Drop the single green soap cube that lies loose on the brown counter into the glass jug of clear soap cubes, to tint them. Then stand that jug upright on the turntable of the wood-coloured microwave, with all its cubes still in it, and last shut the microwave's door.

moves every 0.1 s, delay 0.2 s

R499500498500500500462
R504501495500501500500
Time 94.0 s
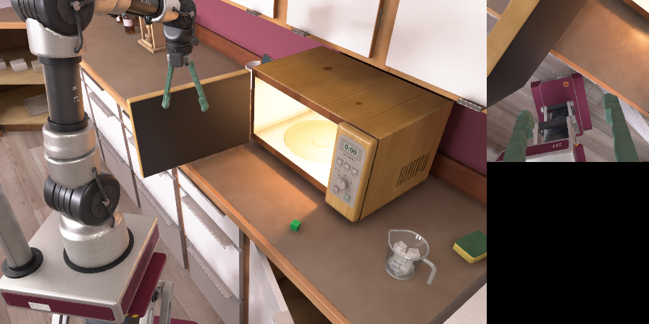C537 R462646503500600500599500484096e419552427

R511505491501502500500
R522511485502504499500
R532516479502507499500
R538520475502508499500
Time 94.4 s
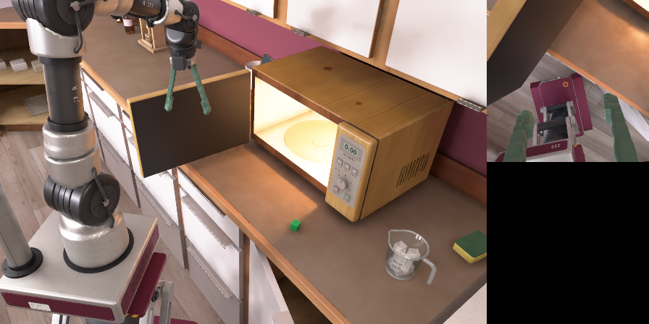C537 R465648501500600501598500482088e419552427

R540522474503508498500
R541522473503509498500
R542521472502509498500
R542522472502509498500
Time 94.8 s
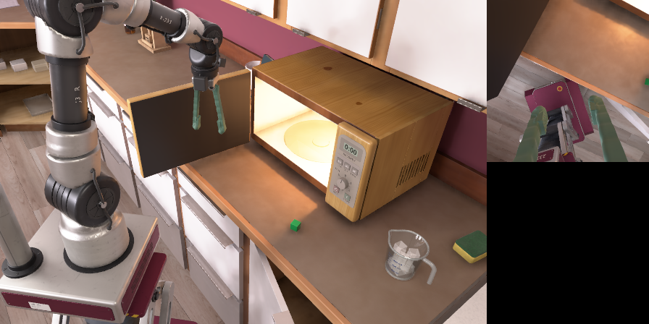C537 R481657491501600504595500470058e423552428

R542523472503509498500
R542523472503509498500
R542522472502509498500
R542522472502509498500
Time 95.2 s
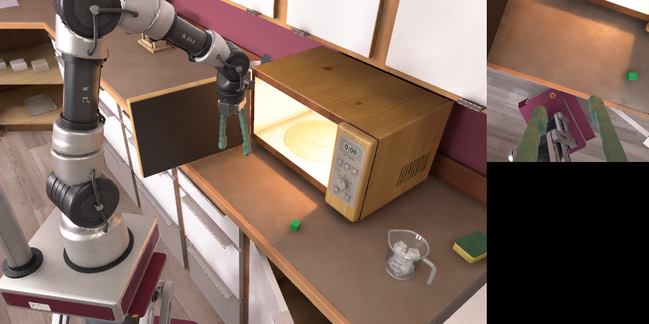C537 R499667480504600508590500457058e431554432

R541522473502509498500
R541523472503509498500
R542524472503508497500
R540528474502508498500
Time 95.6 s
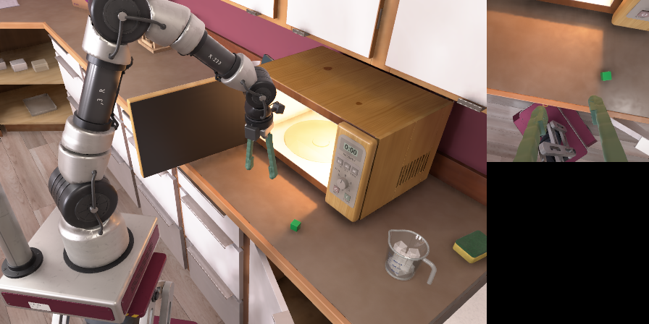C537 R517677468507599510584500445058e444558436

R536533479502507498500
R528538487502506498500
R520541493
R512536498501502499500
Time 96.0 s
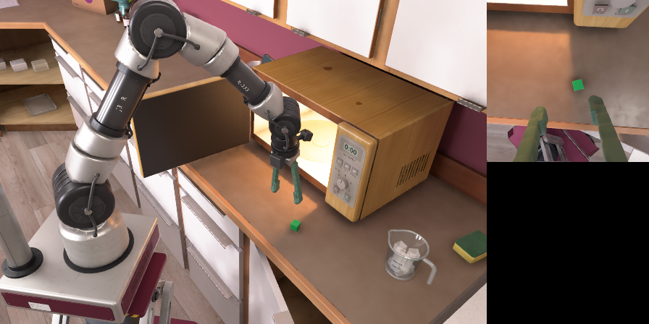C537 R534690459510599513577500436058e461565437

R506527500
R501515501500500499500
R499506500
hold
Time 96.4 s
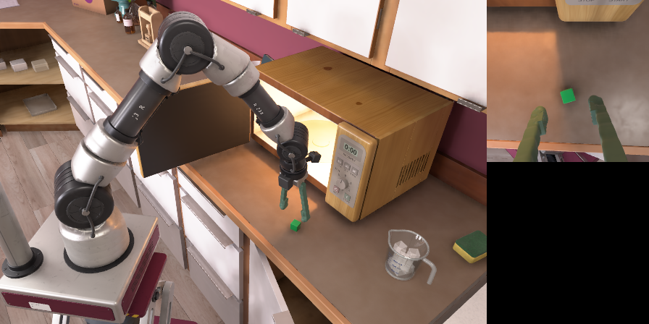C537 R539704458511599513575501434058e473574438

hold
hold
hold
R500499498
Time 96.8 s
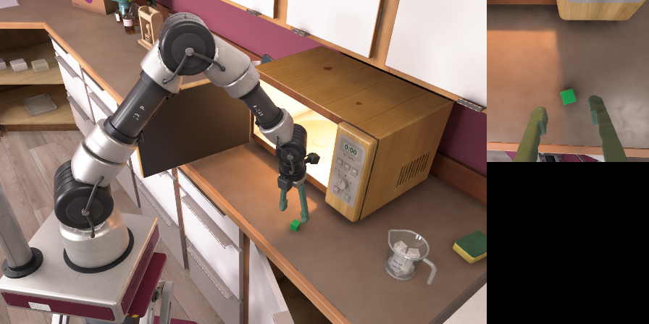C537 R539705458511599513575500434058e474574438

hold
hold
R500501498
R501506499
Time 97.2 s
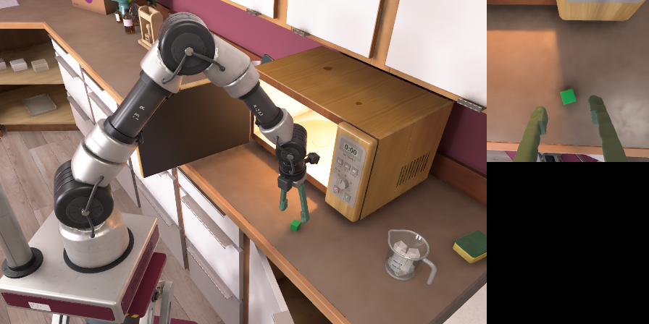C537 R539705458511598513575500434058e473574438

R502512500
R503518501
R503521501
R503519500
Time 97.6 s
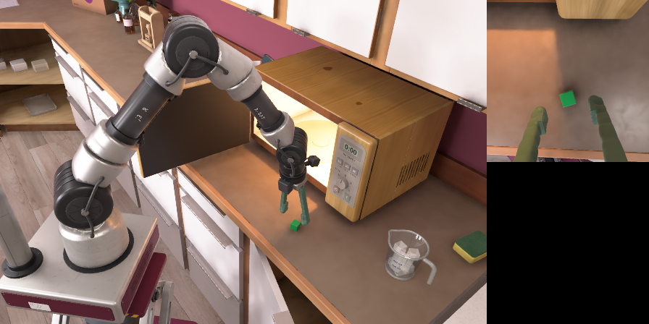C537 R539708459511599513575500434058e475576439

R502516500
R501514500
R501511500
R501507500
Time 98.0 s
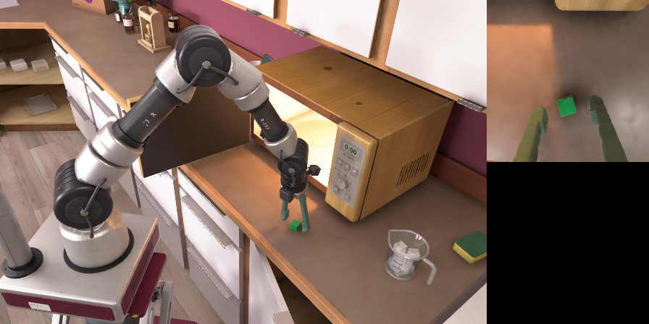C537 R541716460511599513575500434058e481581439

R500502499
hold
R499499498500500500460
R500500498500500500460
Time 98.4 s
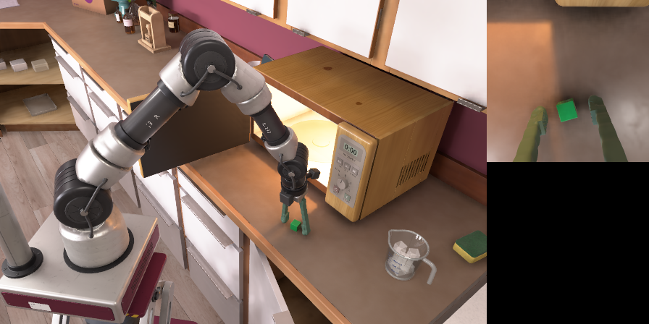C537 R541719460511599513575500434058e483583440

R500500499501500500460
R500500499501500500478
hold
hold
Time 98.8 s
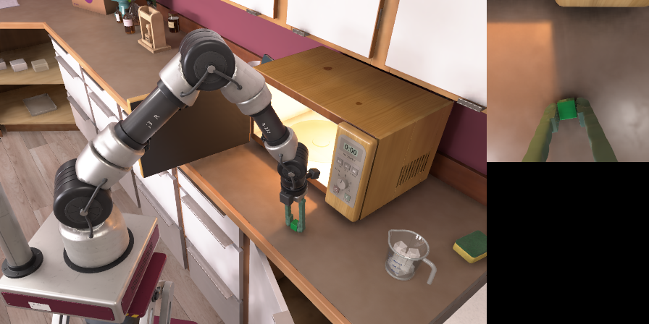C537 R541719460511598513575500434022e483583439

R499499498500500500492
hold
hold
hold
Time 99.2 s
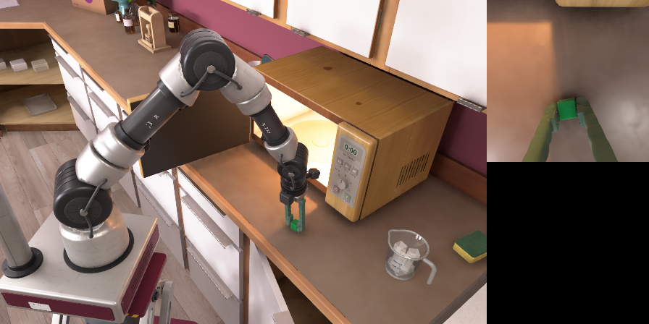C537 R541719460511598513575500434021e483583439

R500491498501502498500
R500479497502504496500
R500465494504506494500
R505457491506508492500
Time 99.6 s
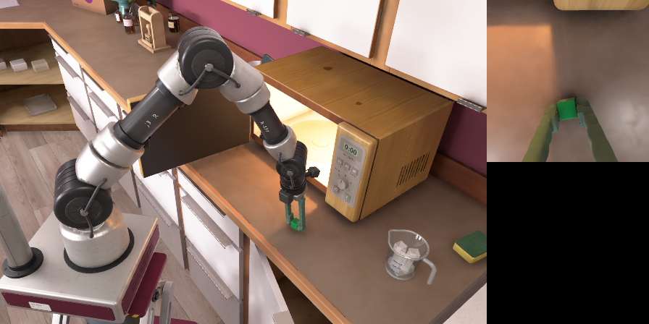C537 R541716460514598514574499433021e482582439

R516459485507510490500
R528467480507510490500
R539475475507510489500
R546482472507510489500
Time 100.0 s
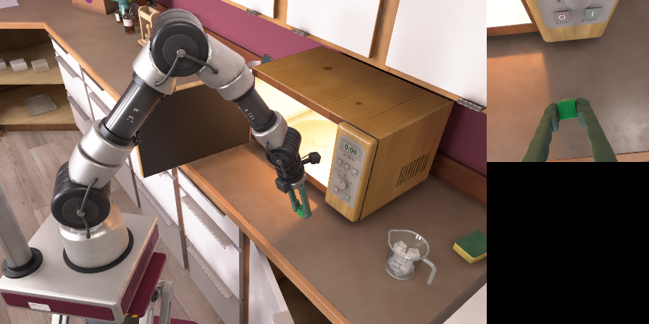C537 R546699456529594519564496424021e472571431

R547487471507509489500
R548489471507509489500
R550492471507510489500
R550496471507510489500
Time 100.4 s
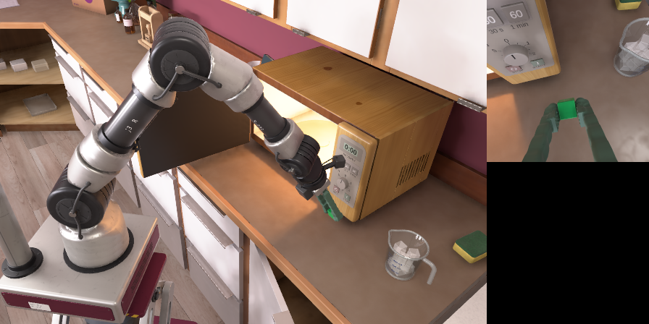C537 R565692444546586522552495415021e474571417

R551499472507509488500
R550501473507509488500
R548503473507509489500
R544504476506509490500
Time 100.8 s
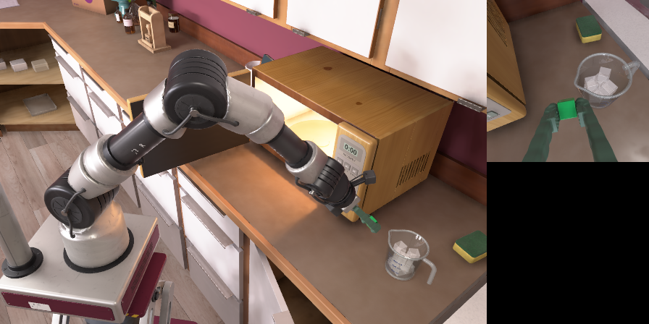C537 R587690433561576523539496408021e482580400

R534504482505507492500
R522503488503504494500
R511501493502502496500e510514498
Re507506506
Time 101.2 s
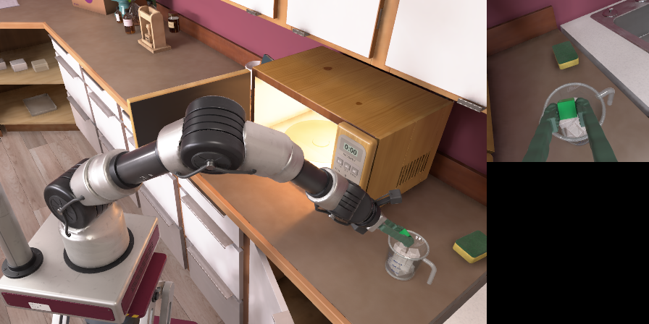C537 R604691423572566520527500404021e489594386

hold
hold
hold
R499501499
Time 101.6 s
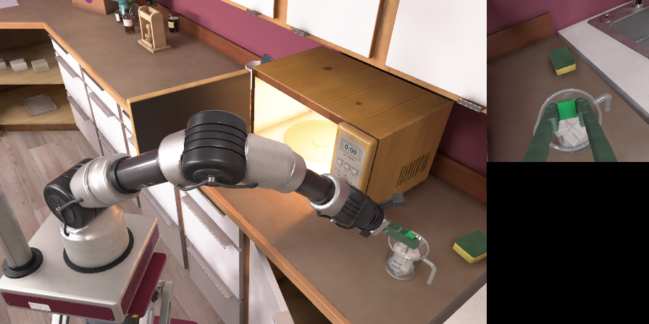C537 R606691423574564521526500404021e490598381

R499502500
hold
hold
hold
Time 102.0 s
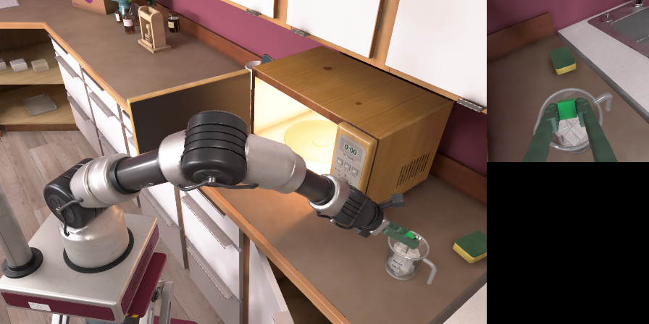C537 R606692423574564521527500404021e491598381

R498504499
R498508499
R499509499
R499507500500500500517
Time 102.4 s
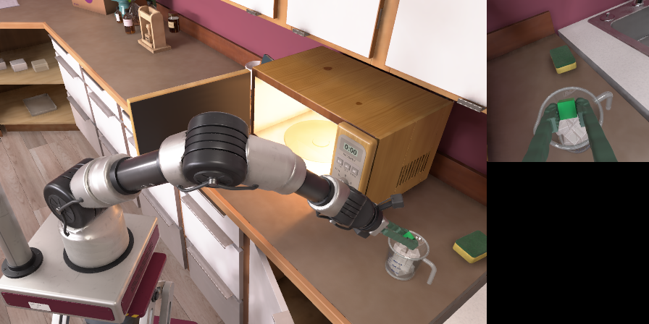C537 R606693423574564520527500404021e491598381

R499505500
hold
hold
hold
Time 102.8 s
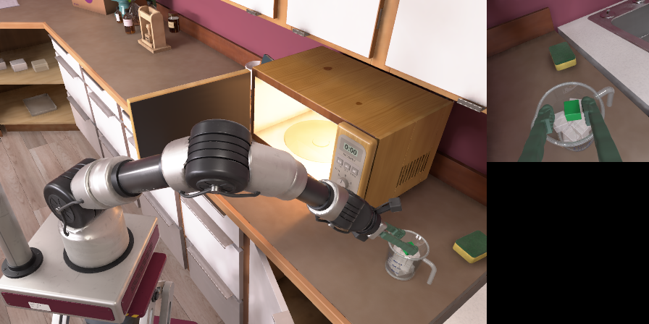C537 R606696423574564520526500404039e492601380

hold
hold
hold
R500499498
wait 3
R493495497500500498500
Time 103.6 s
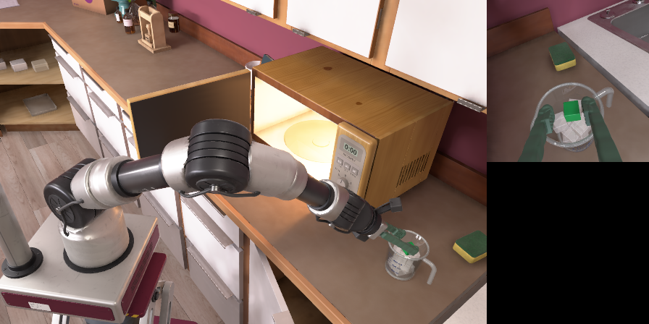C537 R606695423574564520527500404039e492601380

R486490496501500496540e494500488
R477487492502500494540e488505473
R472489490503500493540e485511465
R471497490503500492528
R473508492503500491500
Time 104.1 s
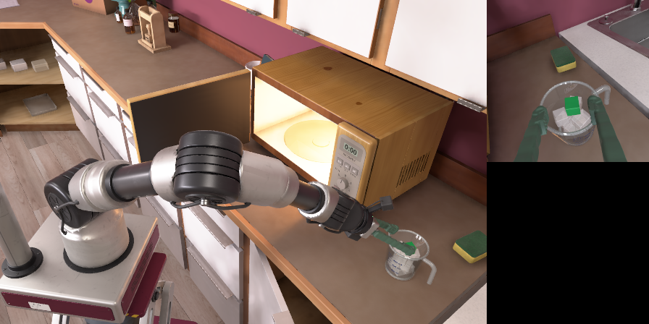C537 R600692422577560521526499404068e487601370

R483519495503500491500
R494525497503500491500
R500524499502500493500
R502518500502500495500e513535499
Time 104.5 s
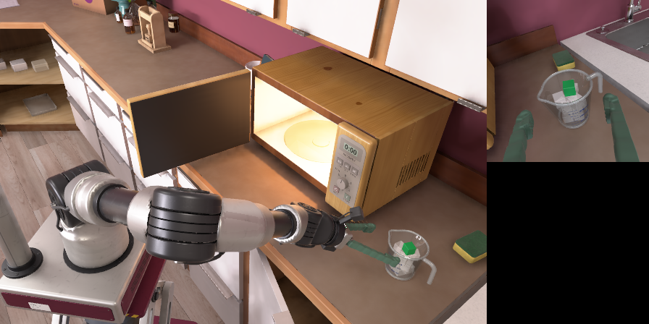C537 R589694419584550522526500403096e480614351

R502509500e512522504
Re511506509
R500500500
hold
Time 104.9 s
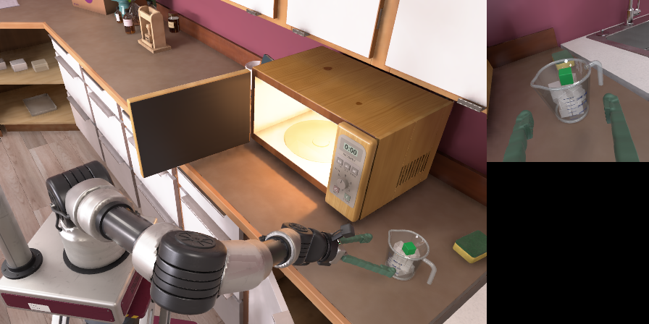C537 R590702419587543523526500403096e481630346

hold
hold
hold
hold
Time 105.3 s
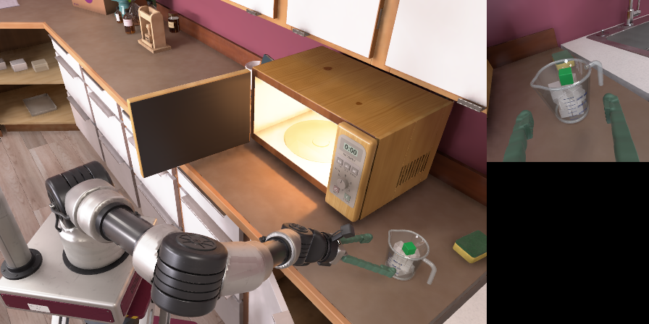C537 R590702419587542523526500403096e481630346

hold
R508503502
R516507504
R521510505
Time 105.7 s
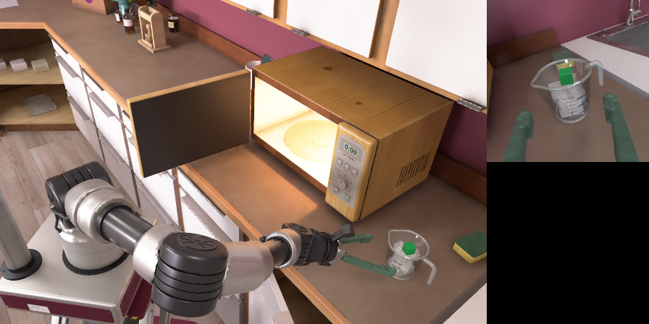C537 R590702419587542523526500403096e482630346

R522510505
R519509505
R516508506e515511515
R514507505e512511512
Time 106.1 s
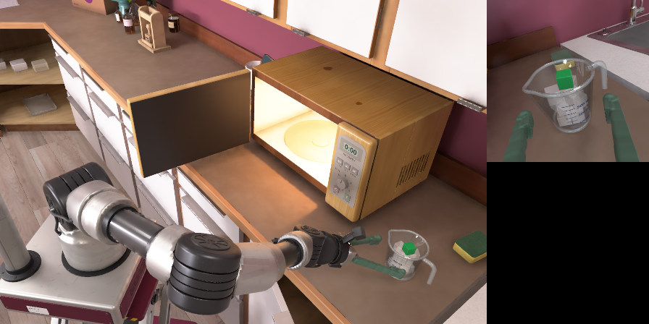C537 R598706421587542524526501403096e488633351

R512505504
R507503504
R502501504499500500500
hold
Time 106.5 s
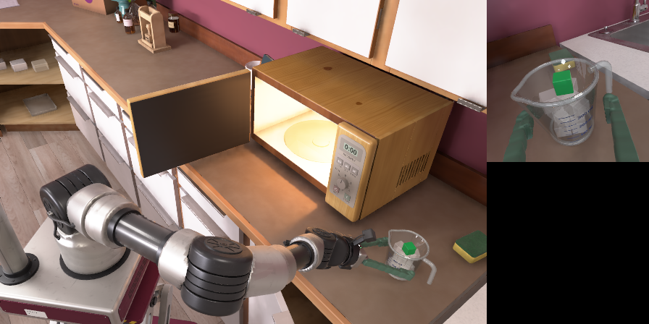C537 R604709422587542524526501403096e492637356

R501501507499500500460
R502501508499500500460
R502501508499500500460
R500500502500500500490
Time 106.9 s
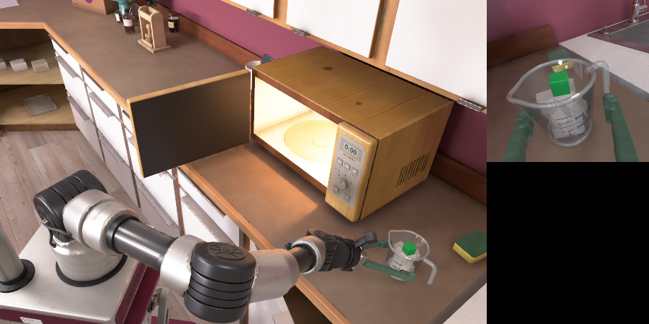C537 R605709421588542524526501403094e494637359

R500501499500500500490
R500500500499500500490
R500500500
hold
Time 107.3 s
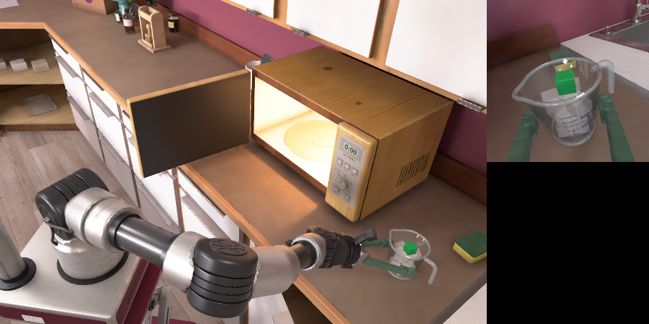C537 R605709423588542524526500403082e495637360

hold
hold
R501501502500500500500
hold
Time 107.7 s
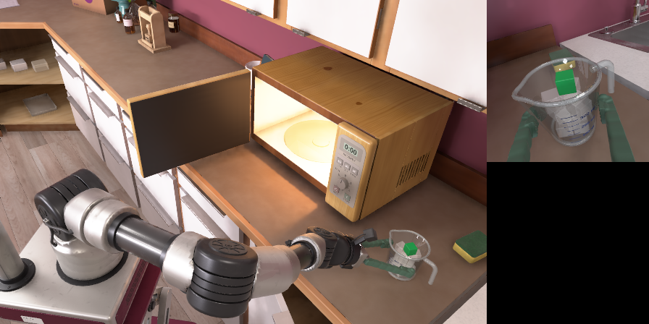C537 R605709423588542523526500403082e495637360

hold
R499491501
R496482501
R490472502
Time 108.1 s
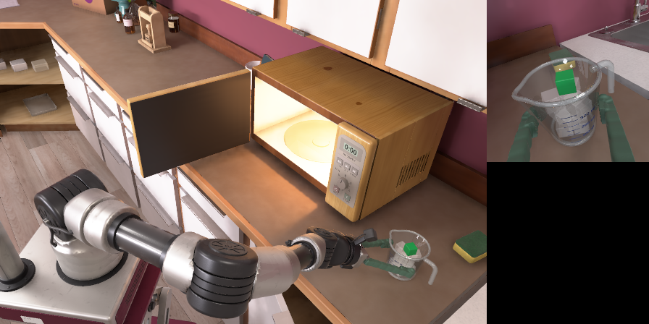C537 R605709423588542523526500403082e495637360

R481469505500499499500e479476481
R469473509500497499500e475480476
R459479513500496499500e472482473
R453483517500495499500e472485474
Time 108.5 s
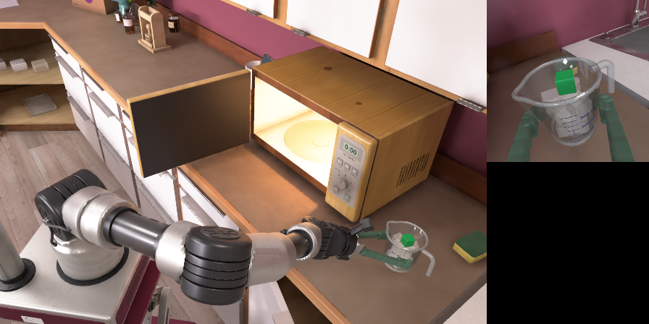C537 R600700424587543524526500403082e492627359

R452487520500495500500e474488477
R454489526500495500500e478491481
R456491532500495500500
R460493538501495499500
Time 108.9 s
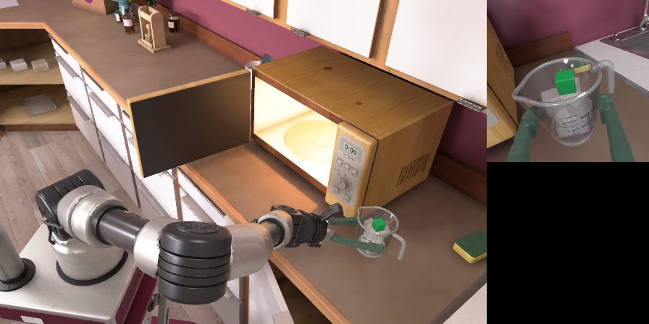C537 R580693429586543529532500405082e485619354

R463495542501495499500e498500499
R466496545500495500500e502501502
R467497547500495500500
R469497547500495500500
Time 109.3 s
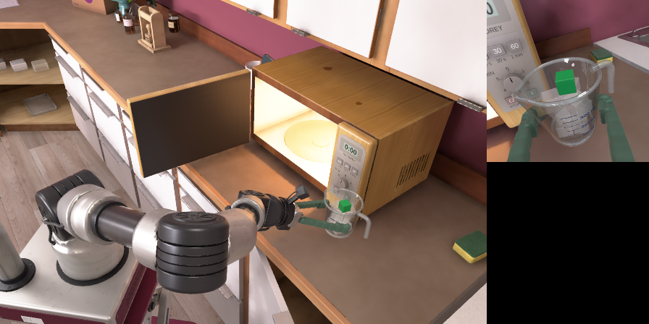C537 R562690444584542535538500408082e486616357

R469498546500495500500e509502514
R469498546500496500500e511504515
R469497546501496499500
R471497548501495500500
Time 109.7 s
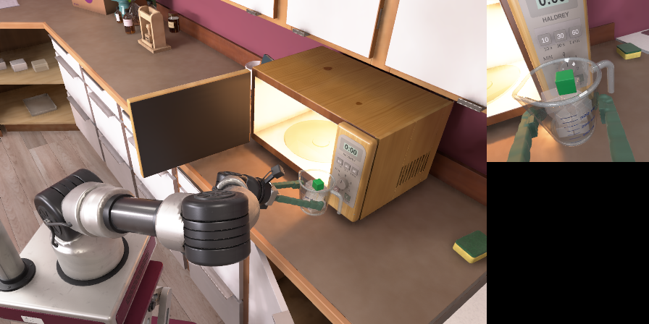C537 R548690463581543540545500411082e494616369

R475498550500495500500e511501526
R483498552500495499500e511504528
R491499554500496499500e510504530
R501498555500496500500e507503527
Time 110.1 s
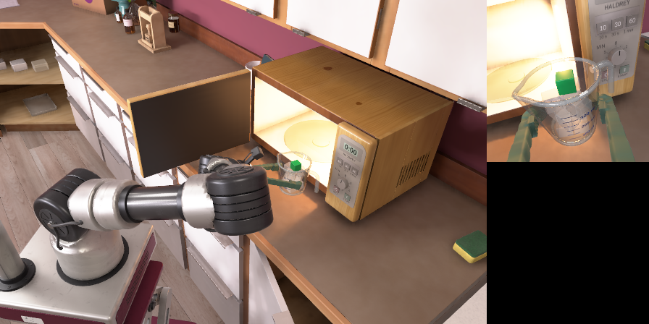C537 R535689484578543546551500414082e503618387

R508499554500496500500e505504524
R517498550e504504520
R523498545501498499500e503505517
R526496542501498499500e502504519
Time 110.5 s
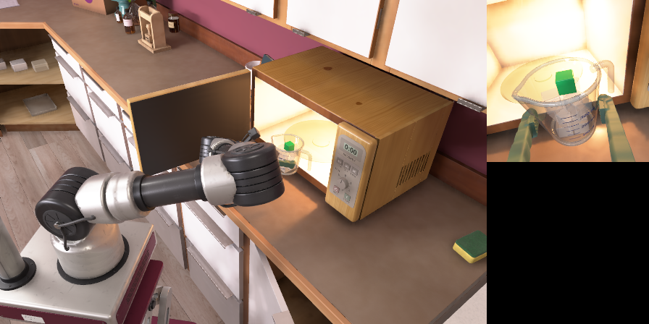C537 R535689508575543550555499417082e508621407

R527495537501498499500e502506523
R526493527502498499500e502508526
R527489517e502511530
R529493519e502515532
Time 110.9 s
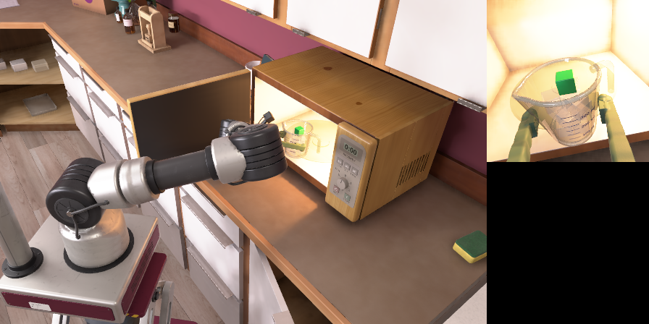C537 R546692533574544551558498418082e510624417

R529502526
R530504526
R529502522
R524499511
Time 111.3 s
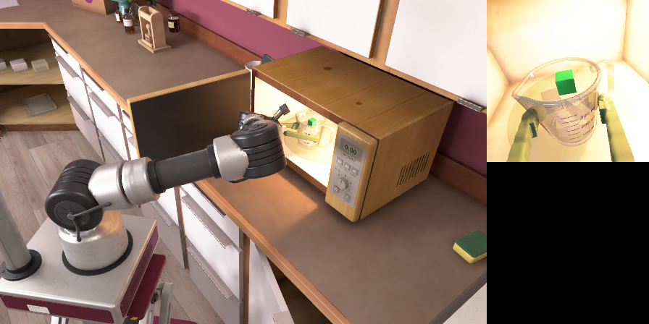C537 R559691543573543553558500419082e510627426

R517496503e499515524
R509498502501499499500
hold
hold
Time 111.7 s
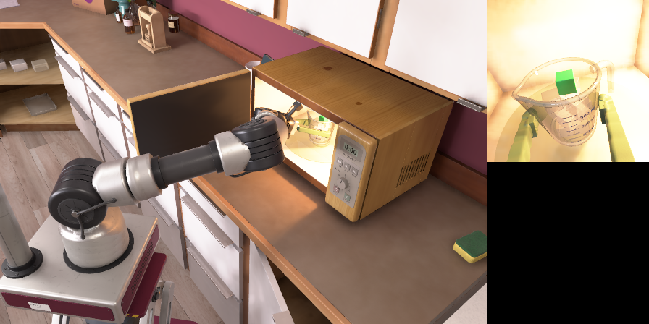C537 R569692551573543553559500419082e510630433

hold
hold
hold
R499497497
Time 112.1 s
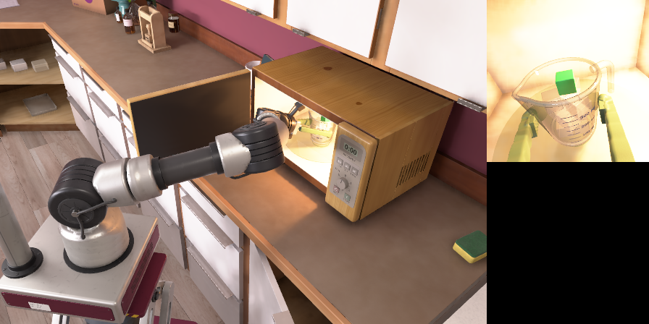C537 R570692552573542553559500419082e510631433

R499496497
hold
hold
hold
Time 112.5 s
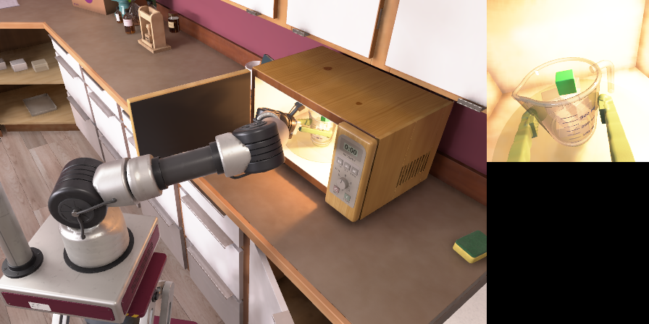C537 R570692552573542553559500419082e510631432

R499499498
R499501498
R499503498
R499503498
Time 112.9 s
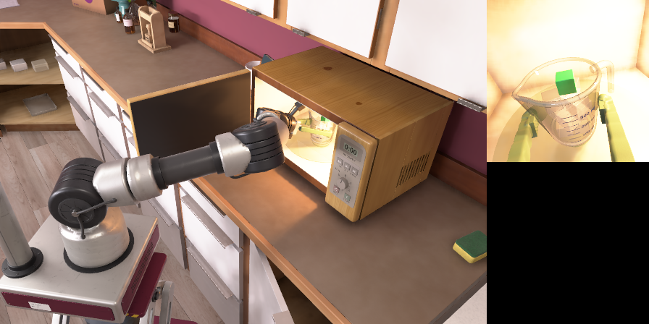C537 R570692552573542553559500419082e510631433

R499503498
R499505498
R499498498
hold
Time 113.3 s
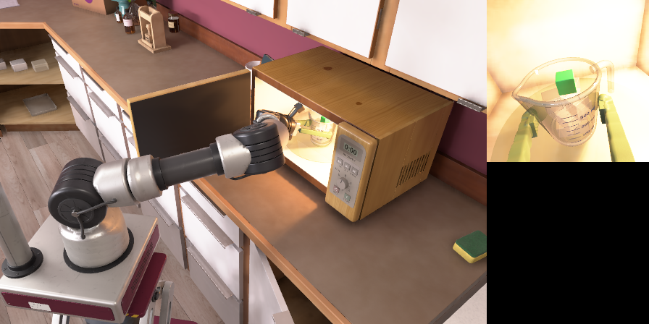C537 R570693552573541554559500419082e510632433

hold
hold
hold
hold
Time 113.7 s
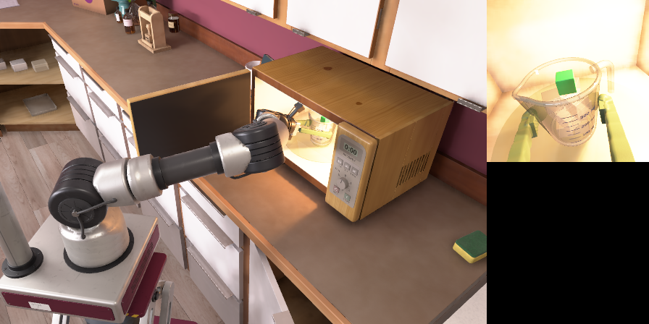C537 R570693552573542553559500419082e510631433

R500499498500500500514
hold
hold
hold
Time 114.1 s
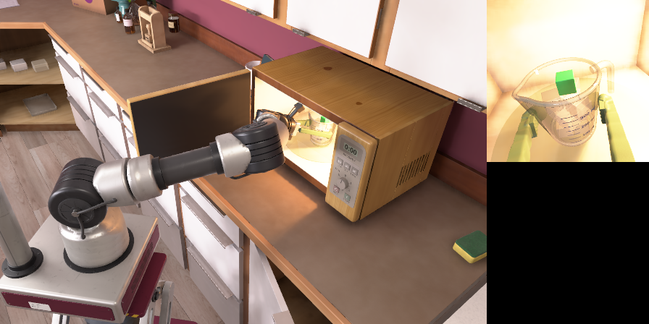C537 R570693552573542554559500419088e510631433

hold
hold
hold
hold
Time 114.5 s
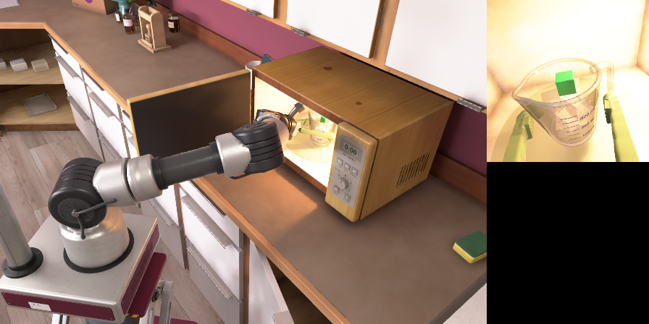C537 R570693552573542554559500419096e510631433

hold
hold
R493498493
R485496487
